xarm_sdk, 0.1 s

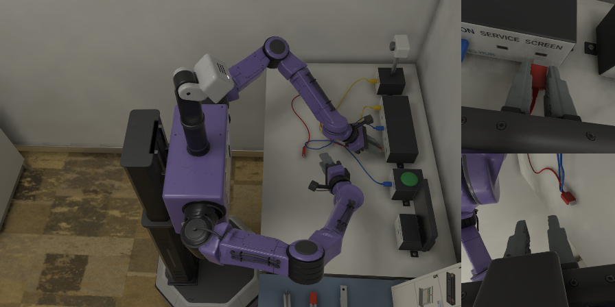R 447 114 880, -25 91 -34, 8 -33 -94, 26. L 651 216 805, 80 -2 -61, -3 -100 0, 20. Base. Camera 238 -763 2224, -7 56 -83, 100 4 -6
right.set_servo_cartesian([446.8, 114.0, 880.2, -109.7, 0.3, 15.0])
right.set_gripper_position(233)
left.set_servo_cartesian([650.5, 216.3, 805.4, -179.6, -52.8, -2.0])
left.set_gripper_position(181)
base.move(0.0, 0.0, 0.0)

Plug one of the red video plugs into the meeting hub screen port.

right.set_servo_cartesian([446.7, 114.1, 880.0, -109.6, 0.3, 15.1])
left.set_servo_cartesian([658.2, 215.7, 806.1, -180.1, -52.9, -1.9])
left.set_gripper_position(0)
